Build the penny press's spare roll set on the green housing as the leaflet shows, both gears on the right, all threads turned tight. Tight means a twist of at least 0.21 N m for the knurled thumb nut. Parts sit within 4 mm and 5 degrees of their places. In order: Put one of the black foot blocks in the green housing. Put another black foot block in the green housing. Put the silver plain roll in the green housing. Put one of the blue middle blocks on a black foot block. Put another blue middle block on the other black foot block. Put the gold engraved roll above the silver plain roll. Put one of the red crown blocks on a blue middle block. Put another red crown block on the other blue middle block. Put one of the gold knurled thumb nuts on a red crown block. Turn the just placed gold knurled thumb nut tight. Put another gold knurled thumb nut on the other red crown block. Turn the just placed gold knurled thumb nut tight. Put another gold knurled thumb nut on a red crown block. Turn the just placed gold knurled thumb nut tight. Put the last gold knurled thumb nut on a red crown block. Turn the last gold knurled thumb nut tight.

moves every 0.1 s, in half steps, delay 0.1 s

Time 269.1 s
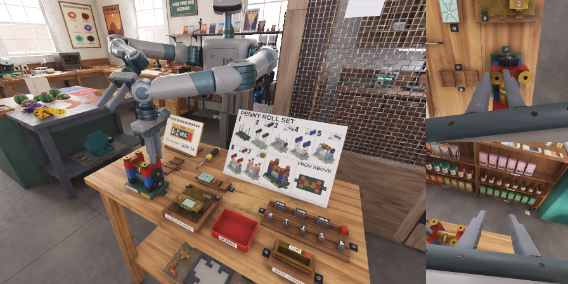C527 R394555430466558426409499541048e369501549 L445600408500600501453501412025e527524431

L503498499499646502500
L503498499499654502500
L503498499499656502500
L503498499499656502500
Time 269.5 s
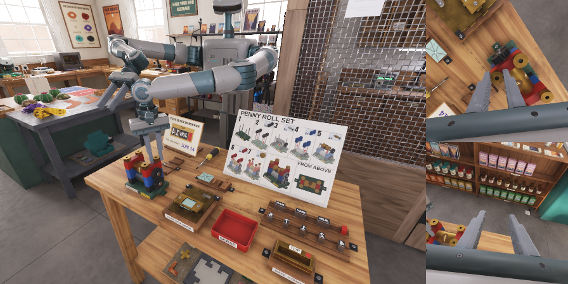C527 R394555430466558426409499541048e369501549 L445600408501600500405501469025e527524431

L503498499499656502500
L503498499499656502500
L503498499499656502500
L503498499501656503500
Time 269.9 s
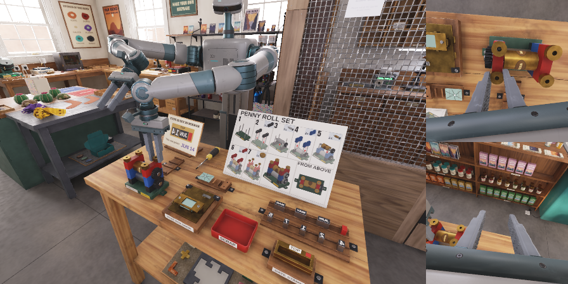C527 R394555430466558426409499541048e369501549 L445600408500600500408500540025e527524431

L502496501502656501500
L502496501502656501500
L502496501499656502500
L502496501501656503500
